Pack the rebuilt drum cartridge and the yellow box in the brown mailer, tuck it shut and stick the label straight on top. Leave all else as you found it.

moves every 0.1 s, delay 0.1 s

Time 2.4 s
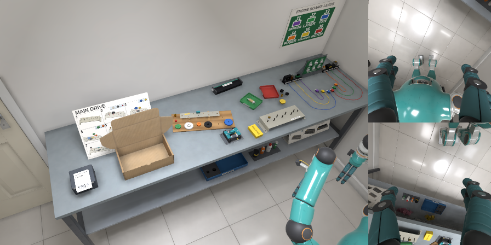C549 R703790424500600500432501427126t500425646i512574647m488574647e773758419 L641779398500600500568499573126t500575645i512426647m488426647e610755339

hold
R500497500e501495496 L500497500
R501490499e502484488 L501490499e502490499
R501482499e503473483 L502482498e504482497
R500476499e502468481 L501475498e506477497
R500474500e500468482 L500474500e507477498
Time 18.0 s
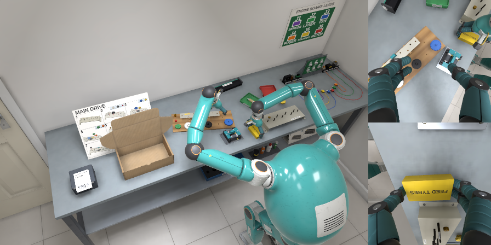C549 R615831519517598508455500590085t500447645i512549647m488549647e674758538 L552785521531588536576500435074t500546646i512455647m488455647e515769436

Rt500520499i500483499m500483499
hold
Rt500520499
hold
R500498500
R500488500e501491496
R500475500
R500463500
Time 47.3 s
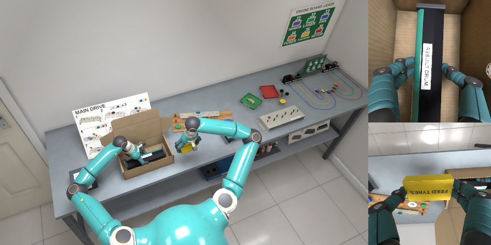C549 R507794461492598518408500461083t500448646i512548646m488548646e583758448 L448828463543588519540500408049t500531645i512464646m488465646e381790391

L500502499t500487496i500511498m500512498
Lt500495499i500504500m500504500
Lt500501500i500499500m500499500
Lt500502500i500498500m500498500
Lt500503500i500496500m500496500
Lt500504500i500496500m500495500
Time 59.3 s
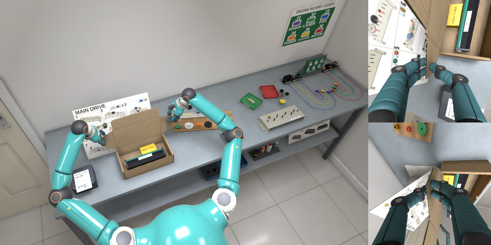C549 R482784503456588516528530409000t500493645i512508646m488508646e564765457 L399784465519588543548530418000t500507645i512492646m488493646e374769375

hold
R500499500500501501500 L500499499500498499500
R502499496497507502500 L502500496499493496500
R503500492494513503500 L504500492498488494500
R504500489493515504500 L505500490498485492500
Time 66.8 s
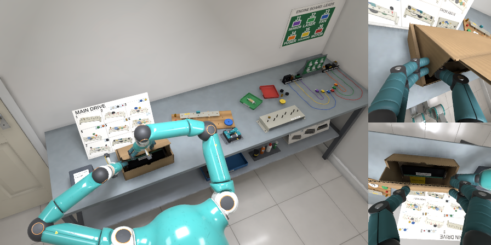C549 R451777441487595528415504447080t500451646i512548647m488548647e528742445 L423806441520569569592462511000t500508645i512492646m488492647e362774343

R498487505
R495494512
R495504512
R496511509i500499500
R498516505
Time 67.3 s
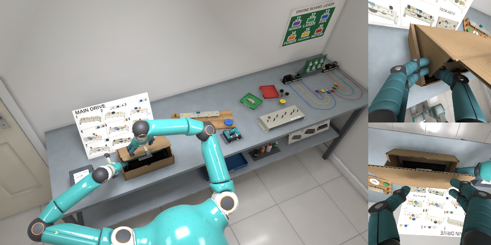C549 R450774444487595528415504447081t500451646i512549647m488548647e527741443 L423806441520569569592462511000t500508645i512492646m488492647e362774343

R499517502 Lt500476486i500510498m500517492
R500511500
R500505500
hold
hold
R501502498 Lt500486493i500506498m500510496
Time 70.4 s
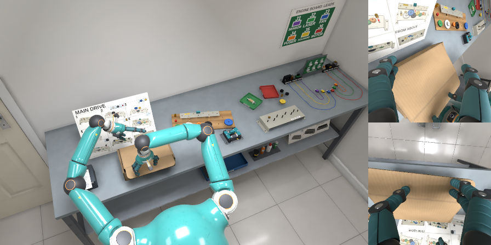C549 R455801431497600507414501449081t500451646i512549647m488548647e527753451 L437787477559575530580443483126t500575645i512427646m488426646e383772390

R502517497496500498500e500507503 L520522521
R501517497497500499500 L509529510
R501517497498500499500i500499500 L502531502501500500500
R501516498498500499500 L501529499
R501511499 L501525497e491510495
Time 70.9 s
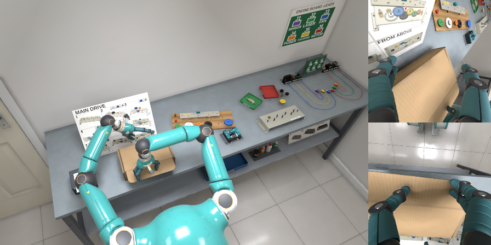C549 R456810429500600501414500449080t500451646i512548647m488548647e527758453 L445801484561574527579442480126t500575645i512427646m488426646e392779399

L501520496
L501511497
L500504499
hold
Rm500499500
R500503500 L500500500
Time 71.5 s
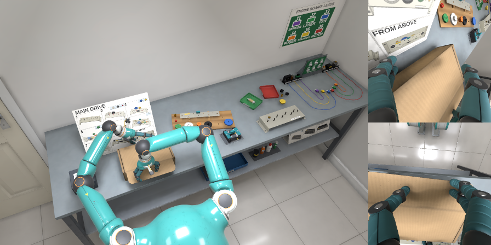C549 R456812429500600501414500449080t500451646i512548647m488548647e526759453 L445807483561574527579442480126t500575645i512427646m488426646e388782397

R501508498500502500500 L501500498499501500500
R501515497501504501500t500501500 L501500496499502500500
R501520496502504501500 L502500495500502500500
R502523496502503501500 L502500495
R502524497502501502500 L501500496500502500500
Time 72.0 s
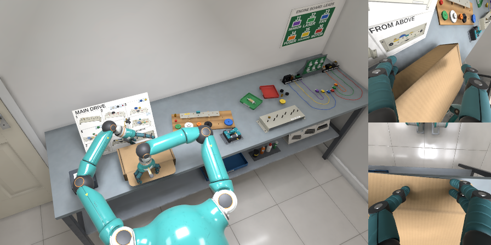C549 R457816428500600503412501452080t500451645i512548647m488548647e526760454 L446807482562574526579442478126t500575645i512427646m488426646e388783397

R501525498502500502500m500499500e501507503 L501500496
R501525498502500502500 L502500496500502500500
R501522498503500502500 L502500496
R499513502m500501500 L502500496
R497503507 Lm500502501
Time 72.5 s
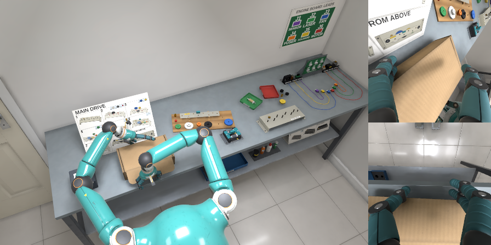C549 R458828426498600508411502453079t500451645i512548647m488548647e525764455 L446807480562574524578442476126t500575645i512427646m488424645e387783396

R496494509 Lm500504502
R496487510 L502500499499500499500
R496482510t500499500 Lm500507503
R496481510 Lm500508504
R496482509 Lm500509504
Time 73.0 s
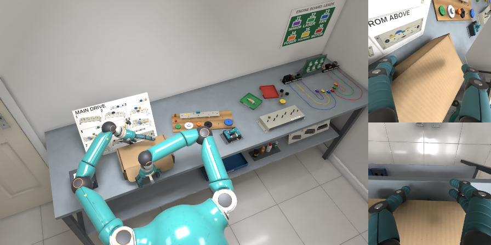C549 R457825429497600508412502453080t500451646i512548647m488548647e526763455 L446807479563574524578442474126t500575645i512427646m488421644e387783396

R496483509499500500500 Lm500510505
R496483510 Lm500510504
R496483510499500500500 Lm500510504
R496483509498500500500e500492497
R495483509498500500500
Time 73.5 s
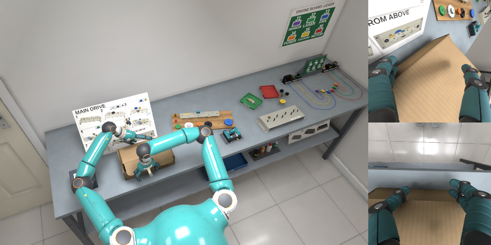C549 R455816433498600507412501453081t500450645i512548647m488548647e527759454 L446807479563574524578442475126t500575645i512427646m488426647e387783396

R495484510498500499500t500501500
R495485511497500499500m500500499 Lm500507503
R495489514497500500500
R494493516498500500500
R493496516498500499500m500501500 Lm500506502
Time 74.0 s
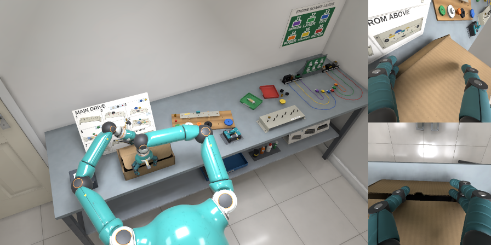C549 R453809438499600502411500454080t500450645i512548647m488547646e526758453 L446807479563574524578442475126t500575645i512427646m488427647e387783396

R494497515 Lm500505502
R496498510t500501500
Lm500504501
Lm500504501
Lm500503501
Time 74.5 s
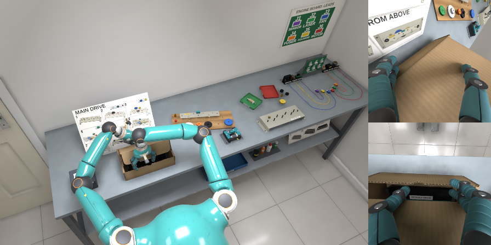C549 R451808443501600500411501454080t500451645i512548647m488548646e524760453 L446807479563574524578442475126t500575645i512427646m488428648e387783396

L502500499499499501500
R499498503m500501501 L503502500498499504500m500502500
R498498505 L505503500497500508500m500502500
L507505500496500510500t500499501m500501500
L507507501496500511500
L506507501496500512500m500500501
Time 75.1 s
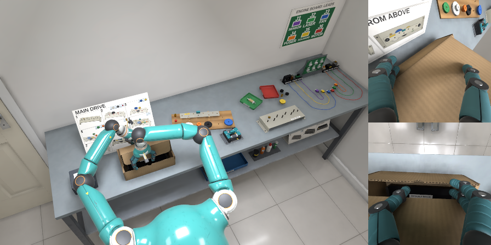C549 R451808444501600500411501454080t500451645i512548647m488549647e524760453 L448808480555581521583449478126t500578644i512427646m488428647e391779399

L506507501496500512500t500495502m500500501
R500499501 L506508501496500512500
R501499499m500499499 L506508501496500512500t500494503m500501501
R501499497t500499500 L505508501497500511500t500494503
R502498496 L504508501497500510500t500493503
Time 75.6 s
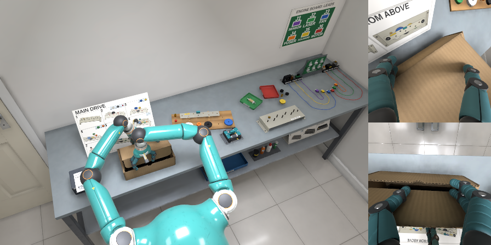C549 R451808444501600500411501454080t500452645i512548647m488549647e524760453 L449810480542590515590462481126t500578644i512427646m488425647e398775403

R503496492 L503509501497499509500t500492503
R505494489 L504509501497499509500t500491503m500503500
R504489489e503491497 L503508500498499509500t500491503
R504486493e503489496 L503507500498500508500
R504487508503500501500 L502506501498500508500m500503501
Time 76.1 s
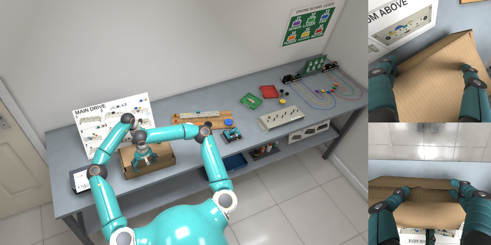C549 R453806439500600500411500454080t500451645i512548647m488548646e525758453 L451813481530595511594473482126t500575646i512427646m488425646e404773406

R506493524507500503500 L502506501498499507500
R506503529508500503500 Lt500495502
R504513525508500503500 L500504501499499503500
R501517516505500502500 Lt500496502m500503502
R499516509 Lt500496502
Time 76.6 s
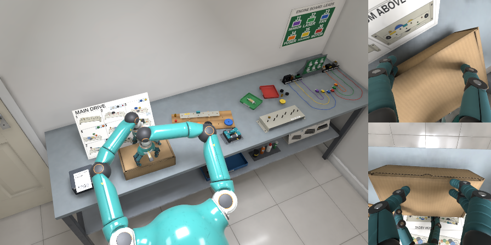C549 R455805449496599511411502454080t500451645i512548647m488548646e530757454 L451814480523597508596479482126t500574646i512427646m488426646e408772408

R499513504
R500509501
R500505500 Lt500497501
Lt500498501m500504501
R500501500
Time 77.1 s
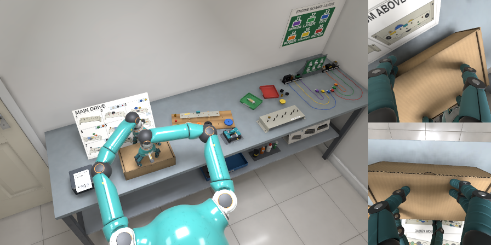C549 R455811451495599513411502454080t500451645i512548647m488548646e531760455 L451814481522597508596480482126t500573647i512427646m488426647e409772408

Lt500499500
Lt500499500
Ri500501500 Lm500502501
R500498500t500504500i500496500m500495500 L501499500t500496500i500505500m500505500
R500486500501501500500t500512500i500488500m500487500e500490496 L500487500t500489500i500512500m500512500
R500474498501502502500e501484494 L498473498i500512500
R499474494501506505500t500509500i500488500m500488500 L488469490501497501500t500491499i500511500m500503500
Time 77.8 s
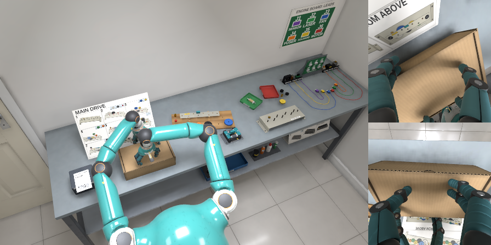C549 R455805451494599513411501455063t500460646i512540647m488539646e531756454 L451809480521597508596480483111t500565646i512437647m488437647e410768408

R499481490502511508500t500511500i500488500m500488500 L476473481501495502500t500493499i500511500m500494500
R498488488502514509500t500511500i500488500m500488500 L465482475501495503500t500494500i500512500
R497492488502515510500t500512500i500488500m500488500 L460487471501494503500t500494500i500512500
R497495488502515510500t500502500i500498500m500499500 L459489469501494503500t500494500i500512500
R498495488502514510500t500509498i500493499m500494499 L459489469501494503500t500493500i500512500
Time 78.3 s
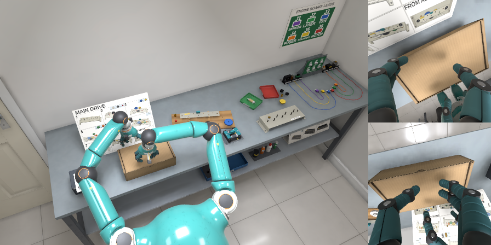C549 R453799446483597519404488475035t500473646i512525647m488524646e535753453 L435799469516598512598485491098t500556646i512451647m488431647e396764398

R498495488502514509500t500503500i500499500m500499500 L459489470501494503500t500494500i500512500
R498496488502514509500t500510498i500493499m500493499 L459489470501493503500t500494500i500512500e472493466
R498496488502514510500t500501501i500498501m500498501e504490495 L459490470501493503500t500495500i500512500m500499500e475493465
R498495488502515510500t500505499i500495499m500496499 L459489469501494503500t500495500i500512500
R498495488502515510500t500498501i500500501m500501501 L459489469501494503500t500495500i500511500
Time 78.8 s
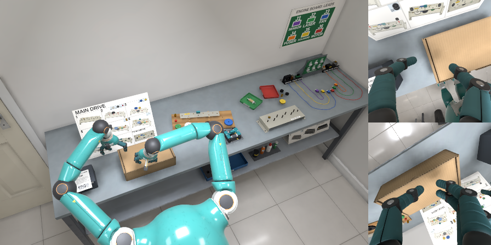C549 R452796439471591530405469503024t500479645i512520647m488520646e537748450 L410792451508598517600491504080t500547646i512470647m488430647e377760376

R498496488502514510500i500501500 L459489470501494503500t500495500i500506500
R498496488501514510500 L459490470501494503500t500494500i500504500
R497496488501514510500i500501500 L459489470501493504500t500494500
R497496488502514510500e490495495 L459489470501493504500t500495500
R498496488502514509500e487500497 L460489470501494503500t500489500
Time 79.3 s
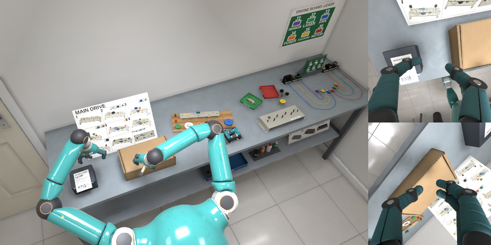C549 R451794433464584540415453523026t500478645i512521647m488521647e536744448 L390787436500598520599497515070t500540646i512477647m488429647e369761360

R499498493501509505500e490502499 L460489470501494503500t500489500
L459489470501494503500t500488500
L459489470501494504500t500496499i500503499m500505501
R500500500 L462491472501494503500t500489496i500510497m500514502
L476494483500496502500t500497500i500499500m500506500
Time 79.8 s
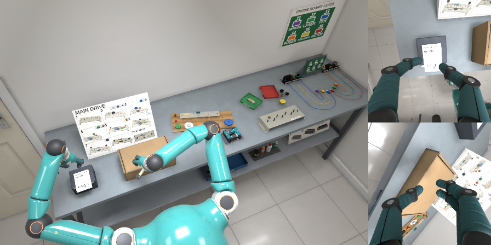C549 R450793431463581546421447531026t500478645i512521647m488521647e532744447 L368781419492597522597502526055t500527646i512478646m488431647e365762343

L491498494i500497501m500509499
L500500500m500507499
Lm500509499
Lm500510499
Lm500511500
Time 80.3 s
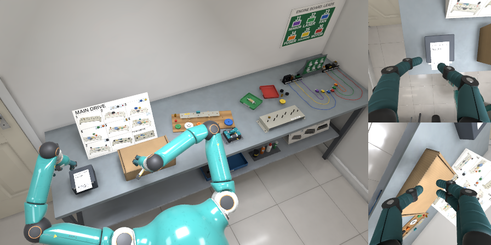C549 R450793431463581545421447531026t500478645i512521647m488521647e532744447 L364780416491597522596503528046t500525646i512477647m488446647e365762339

Lm500512500
Lm500512500
Lm500512500
Lm500512500
Lm500512500
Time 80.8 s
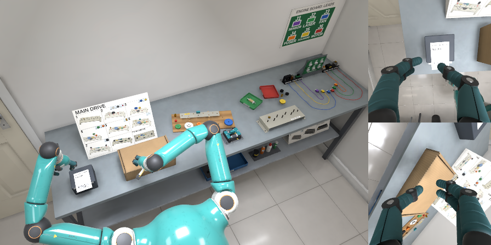C549 R450793430463581545421447531026t500478645i512521647m488521647e532744447 L364780416491597522596503528038t500525646i512477647m488463647e365762339

Lm500512500
Lt500494498i500504499m500503499
Lt500499500i500500499m500504500 B499503500
Li500499500m500504500 B498509500
Li500498500 B498515500
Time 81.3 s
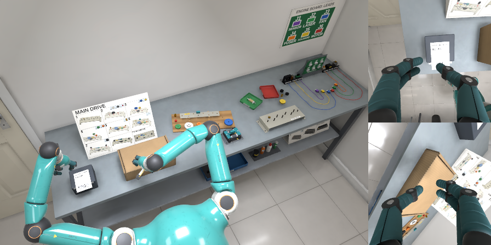C549 R450793430463581545421447531026t500478645i512521647m488521647e532744447 L363780416490597522596503528029t500522645i512479646m488473646e365762339

Lt500502500 B497520501
B496524501
B495528500
B494531500
B493534501
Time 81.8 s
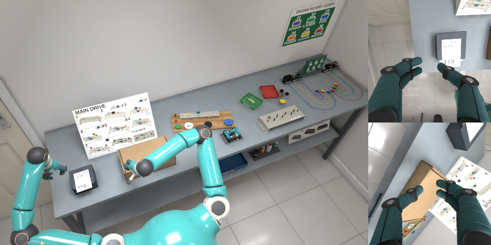C549 R439793423463581545421447531026t500478645i512521647m488521647e522744441 L353780409490597522596503528030t500524645i512477646m488477647e355762332

B493535501
B494536501
B494537501
B494536501
B494534500
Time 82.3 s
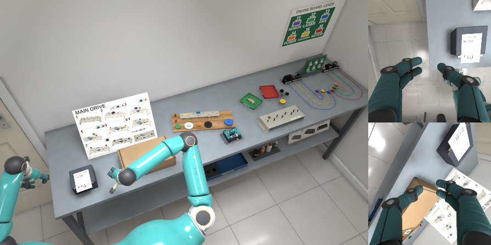C549 R422793412463581545421447531026t500478645i512521647m488521647e506744430 L335780398490597522596503529030t500524645i512477646m488477647e339762321

B494531500
R501500501500500501500 B494528500
B495524501
B497520501
B498515500
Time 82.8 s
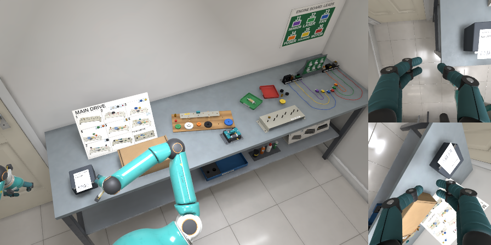C549 R409793403462581545421446530026t500478645i512521647m488521647e492744421 L322780388491597522596503529030t500524645i512477646m488477647e325762312

B498509500
B499504500
hold
hold
hold
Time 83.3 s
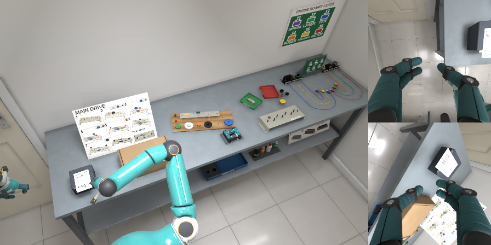C549 R406793401462581545421446530026t500478645i512521647m488521647e488744419 L320780387490597522596503529030t500524645i512477646m488477647e321762309

hold
R491505498501506504500
R482511498502513509500
R478513497502516511500
R478513497502516511500
